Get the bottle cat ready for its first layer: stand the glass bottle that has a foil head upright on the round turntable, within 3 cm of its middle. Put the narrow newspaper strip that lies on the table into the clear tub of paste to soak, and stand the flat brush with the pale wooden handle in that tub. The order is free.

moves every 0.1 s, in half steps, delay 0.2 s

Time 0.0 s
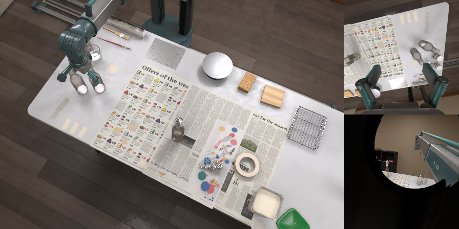C568 R414757396495600499419497558096e425707419

hold
B500503500
B500511500
B500522500
B500533500
B500542500
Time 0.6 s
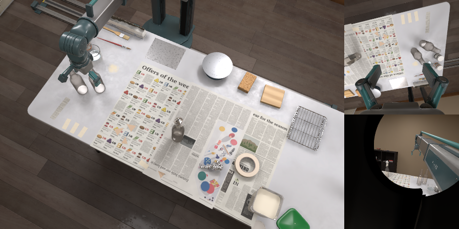C568 R416757394495600499419497559096e426707418

B500551500
B500558500
B500563500
B500565500
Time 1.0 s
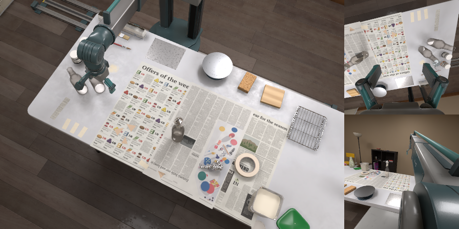C568 R434757386495600499419497558096e442707410

B500567500
B500567500
B500565500
B499561500
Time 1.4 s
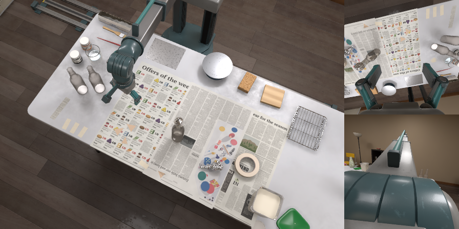C568 R460757373495600499419497558096e467707398

B499555500
B501547500
B501539500
B499529500
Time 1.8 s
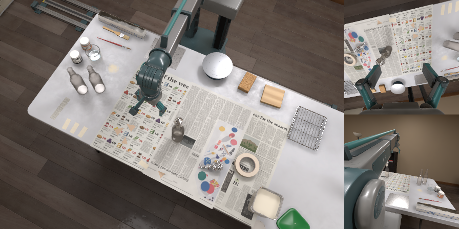C568 R483756362495600499419496558096e491707386

B499519500
hold
hold
hold
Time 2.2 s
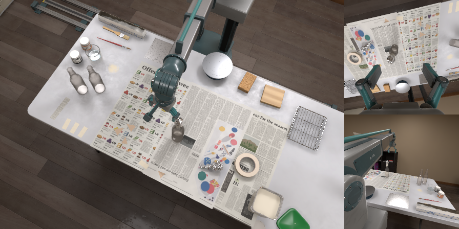C568 R493756357495600499419496558096e503707380

hold
hold
hold
hold
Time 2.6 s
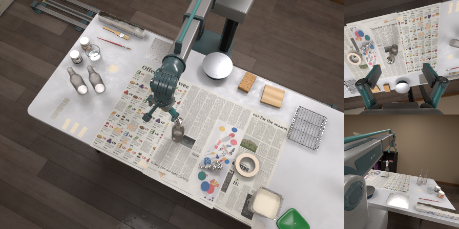C568 R492757357495600499419496558096e503707380

hold
hold
hold
R476512498494506504500
R452526497490512508500
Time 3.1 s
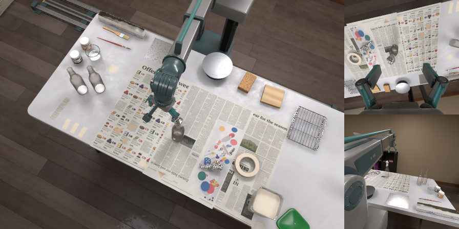C568 R492757357495600499419497558096e503707380

R422542497484518514500
R404552495480522516500
R390560493478526520500
R380564492476528522495
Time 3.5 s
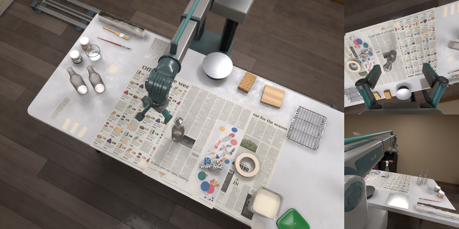C568 R484761356490599493424496564096e499711382

R376564494476530524500
R376566496478530524493
R376566500480530526500
R376568504482530526500
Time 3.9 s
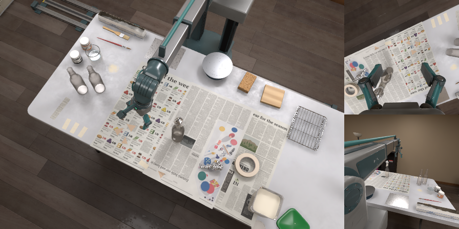C568 R464772355476596483436497577089e488722386

R376566508484530526497
R376568512484530526496
R378568518486528526500
R380570522488528526500
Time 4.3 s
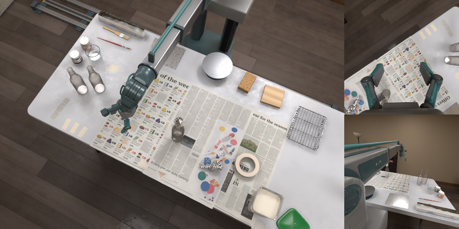C568 R442784356459589479451498587085e478735389

R380568530490530524500
R382568534490530524500
R383568542492530524500
R387568547494530524500
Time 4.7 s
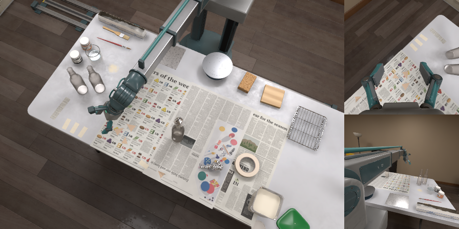C568 R422795360444581481467498594085e468750392

R389568553496530522500
R391568557496530522500
R393566561496528522500
R397568567498528520500
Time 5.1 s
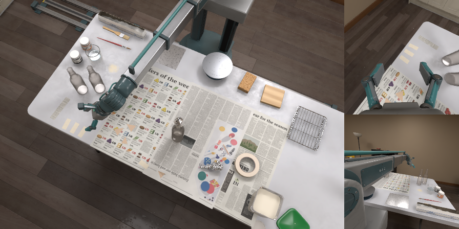C568 R402807368431572490484499599085e456765394

R399566569500528518500
R399566575500530516500
R401566575500530516500
R405566575500530514500
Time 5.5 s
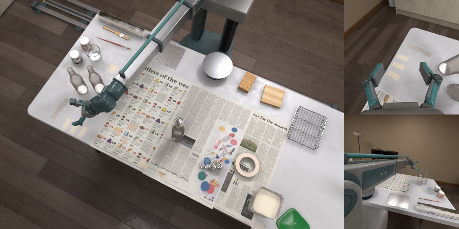C568 R384819379423563501501499600085e445779398

R413562569502528512500
R421554563502524508500
R435544553502520506500
R447534543502516504500
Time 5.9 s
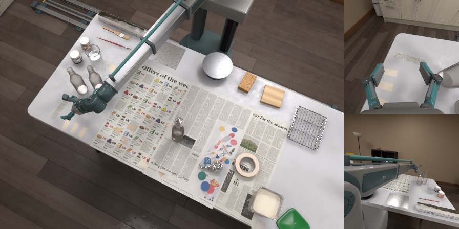C568 R368829391419557515518500598085e432793402

R468522526500510502500
hold
hold
hold
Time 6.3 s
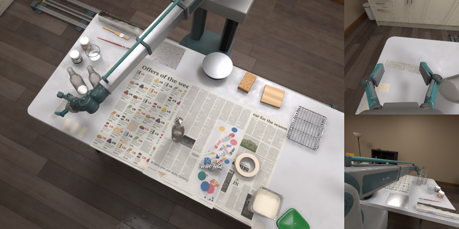C568 R360835398420555522526500596085e422800404

hold
R486522506500500500488
R472544512500500500479
R464564514
R468566512
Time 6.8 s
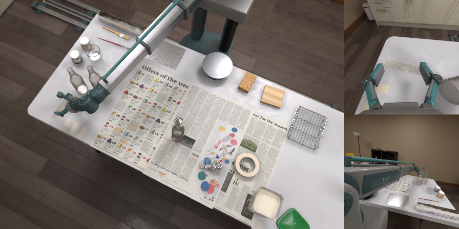C568 R359837398420555522527500596085e422801404

R480558506
R492548504
R498530500
R500514500
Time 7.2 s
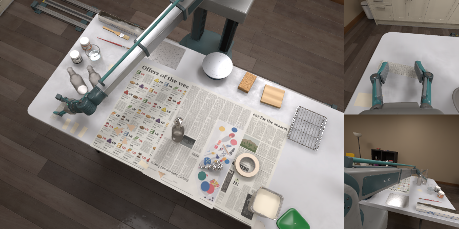C568 R354848400420555522527500596064e416810405

hold
hold
R500506500
R500504500500500498490
R500502500500500498490
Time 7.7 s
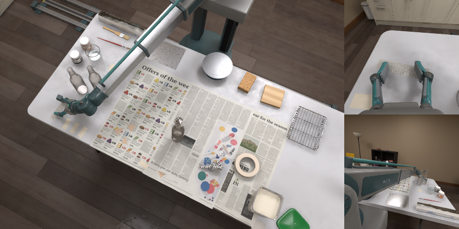C568 R354849400419554522527500596064e416813405

R500502500500500498490
R498504500500500498490
R498504500500500498490
R498506500500500500490
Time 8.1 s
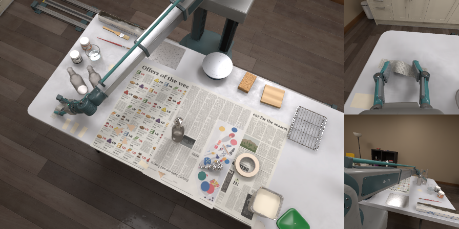C568 R354849400419555522527500596053e416813405

R500506500500500500490
R500506500500500500490
R500506500500500498490
R498506500500500498490
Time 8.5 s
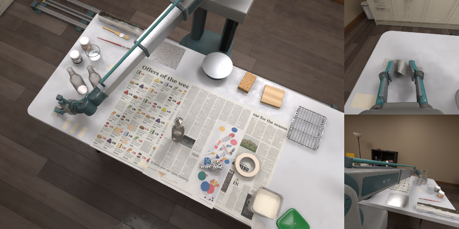C568 R354848400419554522527500596033e416812405

R498508500500500498490
R498508500500500498490
R500508500500500498491
R500508500500500498494
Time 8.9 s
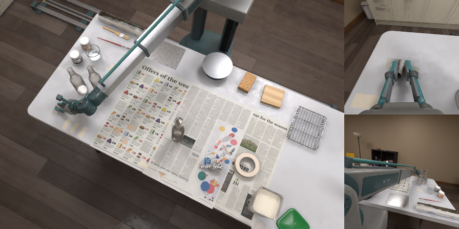C568 R354848400419555522527500596015e416812405

hold
hold
hold
hold
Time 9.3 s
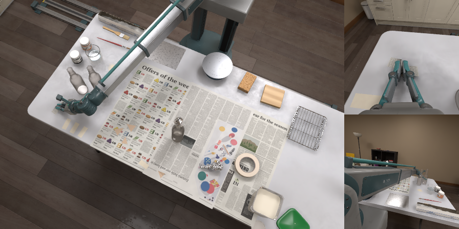C568 R354848400419555522526500596004e416812406

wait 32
R500504500
R500490500
R500472500
R498448500500500500495
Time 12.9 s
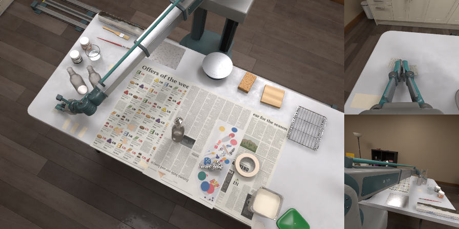C568 R354848400419555522526500596003e416812405

R500428500
R500420500
R500420500
R500428500
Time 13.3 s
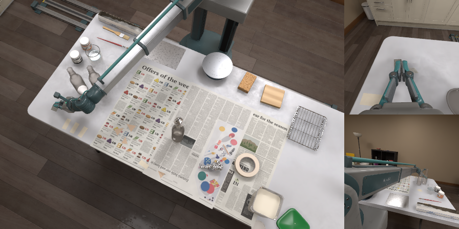C568 R353840400420555522526500596002e416806406

R500442500
R500464500
hold
hold
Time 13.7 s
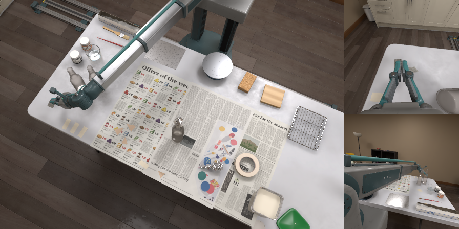C568 R353828400420555522526500596001e416794406

hold
hold
R520488488500496500500
R542476477500492500500
R570460465500486500500
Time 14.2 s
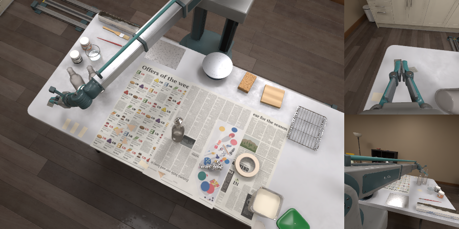C568 R354827400419555522526500596001e416793406

R587452457500484500500
R599446451500480500500
R605442447500478500500
R609440443500478500500
